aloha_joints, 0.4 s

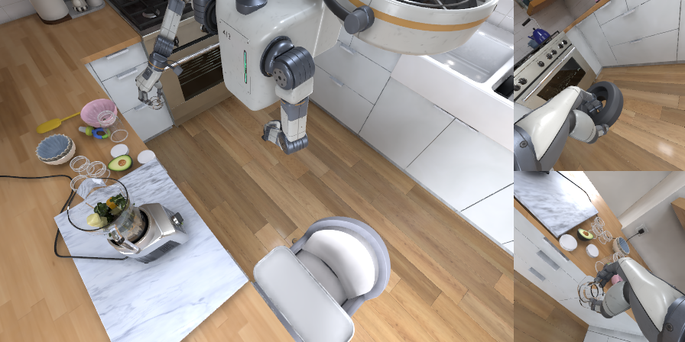R joints 97 111 -140 133 -164 37 -129, 284 -339 1061, 3 -15 -99, 100 10 1, 29, tips 14 23 124, 23 68 125, 7 66 125, -10 43 55, -22 42 51. L joints -3 11 -107 58 59 -20 -76, -142 -24 781, -16 -2 -99, 65 75 -12, 18, tips 15 -30 124, 23 -64 124, 6 -62 124, -10 -43 56, -22 -42 51. Torso joints 812. Camera 478 535 1825, -34 -38 -86, -77 64 1
[-0.053, 0.187, -1.867, 1.017, 1.023, -0.344, -1.322, 0.18, 0.015, -0.030, 0.124, 0.023, -0.064, 0.124, 0.006, -0.062, 0.124, -0.010, -0.043, 0.056, -0.022, -0.042, 0.051, 1.691, 1.937, -2.440, 2.327, -2.869, 0.640, -2.248, 0.30, 0.014, 0.023, 0.124, 0.023, 0.068, 0.125, 0.007, 0.066, 0.125, -0.010, 0.043, 0.055, -0.022, 0.042, 0.051, 0.812]

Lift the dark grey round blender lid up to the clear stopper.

[0.073, 0.260, -1.769, 1.129, 1.115, -0.353, -1.287, 0.03, 0.019, -0.060, 0.112, 0.022, -0.049, 0.119, 0.005, -0.049, 0.118, -0.010, -0.043, 0.056, -0.022, -0.042, 0.051, 1.690, 1.936, -2.439, 2.328, -2.869, 0.641, -2.249, 0.15, 0.017, 0.046, 0.118, 0.021, 0.053, 0.121, 0.006, 0.059, 0.123, -0.010, 0.043, 0.055, -0.021, 0.041, 0.051, 0.812]
